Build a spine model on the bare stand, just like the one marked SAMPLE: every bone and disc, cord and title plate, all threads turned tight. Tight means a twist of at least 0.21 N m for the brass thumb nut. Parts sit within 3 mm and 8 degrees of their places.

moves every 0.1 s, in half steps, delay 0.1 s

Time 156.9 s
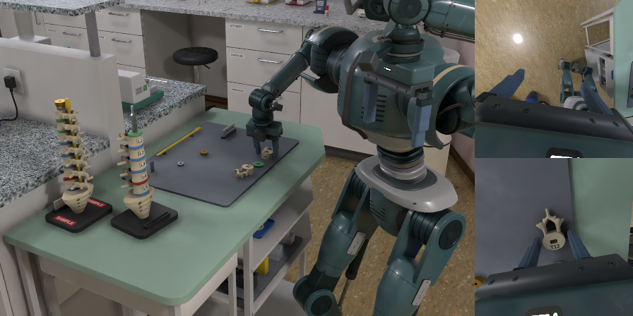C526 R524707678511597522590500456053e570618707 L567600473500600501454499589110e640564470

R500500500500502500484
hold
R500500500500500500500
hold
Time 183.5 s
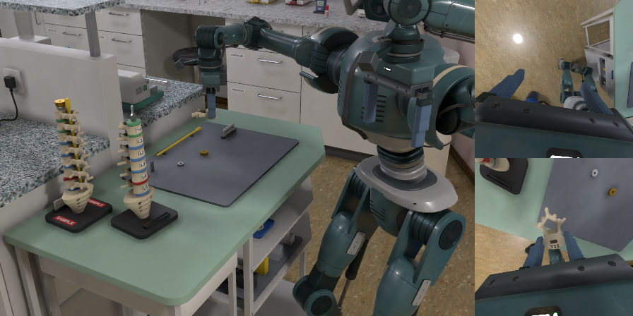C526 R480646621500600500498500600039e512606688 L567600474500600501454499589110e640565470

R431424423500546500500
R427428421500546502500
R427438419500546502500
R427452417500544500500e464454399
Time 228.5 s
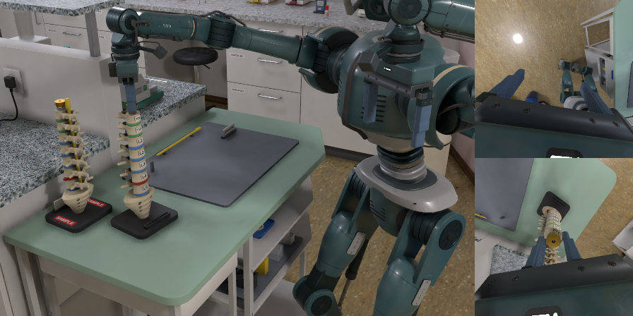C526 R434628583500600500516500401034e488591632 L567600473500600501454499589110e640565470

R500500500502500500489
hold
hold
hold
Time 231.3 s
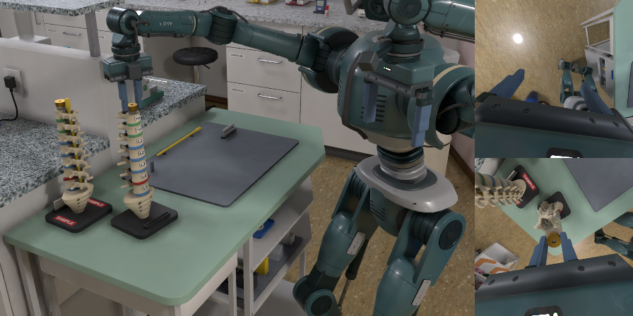C526 R434628583500600500589500545026e489587632 L567600474500600501454499589110e640564470

R500500498498612500500
R500500498498614500500
R500500498498606500500
R500500498500566498500
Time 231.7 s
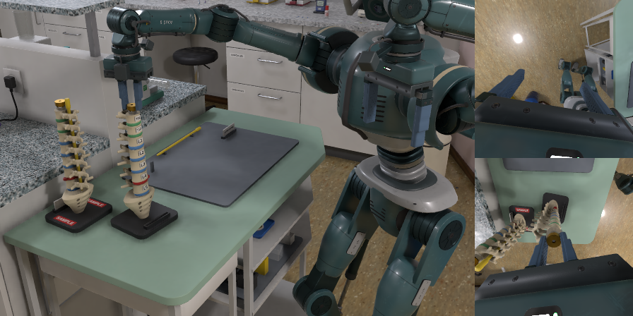C526 R434628583500600500594500465026e490586633 L567600474500600501454499589110e640565470

R500500498500526498500
hold
hold
R500500498498498500510
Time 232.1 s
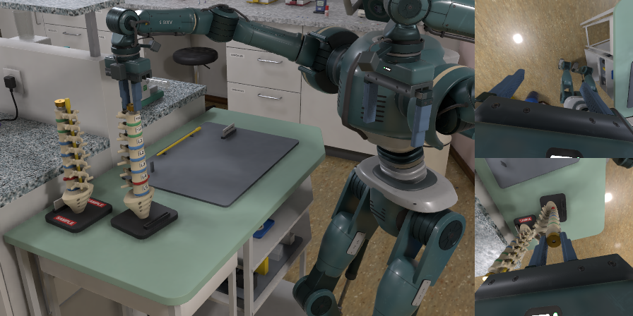C526 R434628583500600501584500446026e490585632 L567600474500600501454499589110e640565470

R500500498498498500508
hold
hold
R500500502500492500500
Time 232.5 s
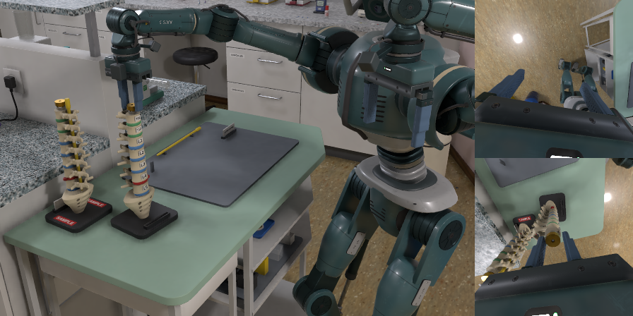C526 R434628582500600500585500447034e490586632 L567600473500600501454499589110e640565470

R500500502500454500500
R500500500502412502500
R500500500502390502500
R500502500500388500500
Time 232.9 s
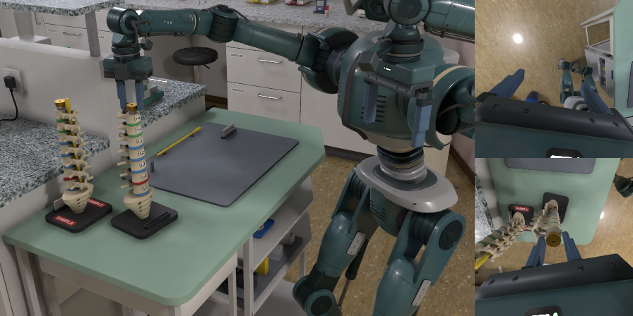C526 R434628582500600500599500487034e490586632 L567600473500600501454499589110e640565470

R500500500500386500500
R500500500500386500500
R500500500500388500500
R500500500502388502500
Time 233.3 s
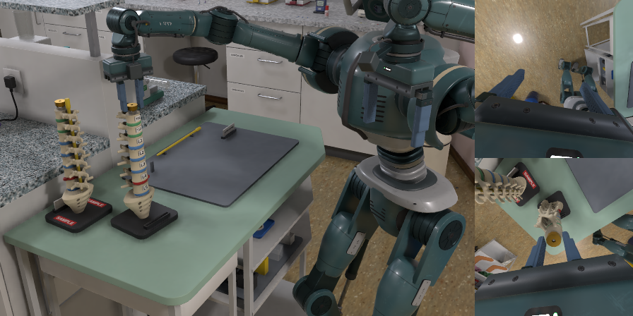C526 R434628582500600500576500565034e489587633 L567600474500600501454499589110e640565470

R500500500502386502500
R500500500500386500500e500498500
R498500500500386500500
R500500500500388500500
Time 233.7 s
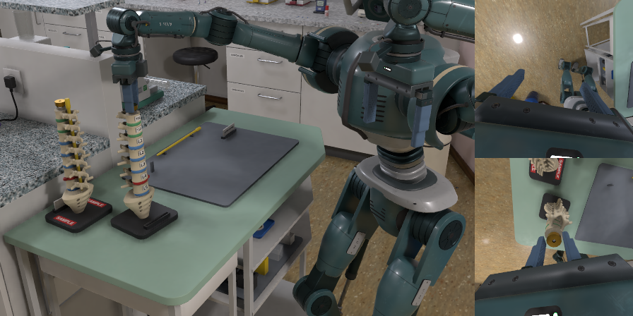C526 R434628583500600500502500600034e489588633 L567600474500600501454499589110e640565470

R500502500502388500500
R500500500500386502500
R500498500500388502500
R500500502500386500500
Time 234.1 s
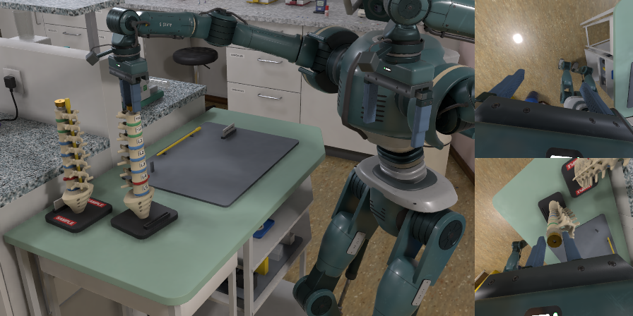C526 R434628582500600500427500568034e489589633 L567600473500600501454499589110e640564470

R500500500502386500500
R500500498502388500500
R500500498500388500500
R500500500500388500500
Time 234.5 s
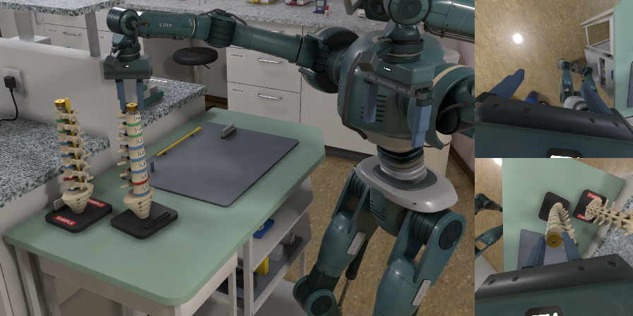C526 R434628582500600500400500492034e489590632 L567600473500600501454499589110e640564470

R500500502500388500500
R500500500500386500500
R500500500500386500500
R500500500502386500500e504494500
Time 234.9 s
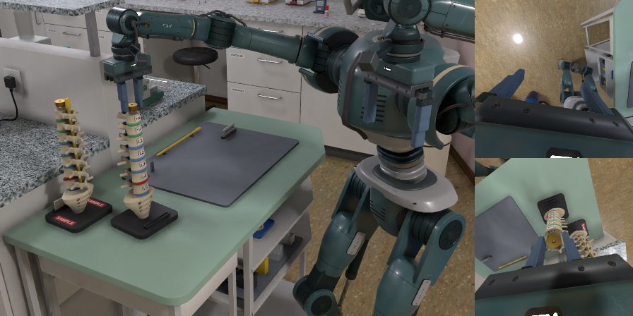C526 R434628583500600500439500420034e488591633 L567600474500600501454499589110e640564470

R500500500502388502500
R500498500500394502500
R500500500500434500500
hold
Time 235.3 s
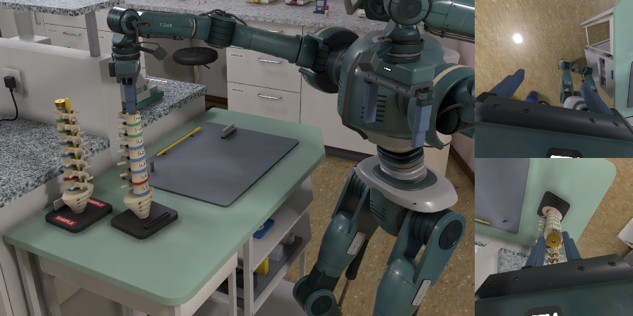C526 R434628583500600500513500401034e488590633 L567600473500600501454499589110e640564470

R500500498500496500500
R500500500500500500483
hold
hold
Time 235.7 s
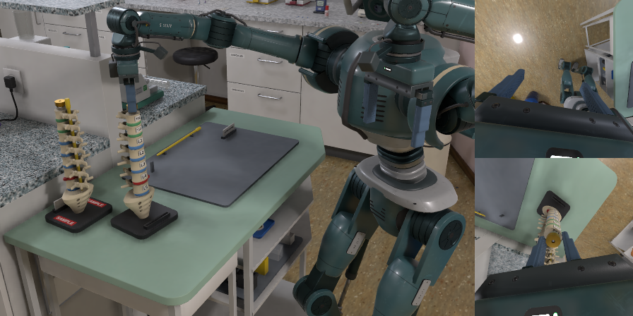C526 R434628583500600500517500401028e488590633 L567600473500600501454499589110e640564470

hold
R500500500500508500500
R500500500500546500500
R500500498500588500500
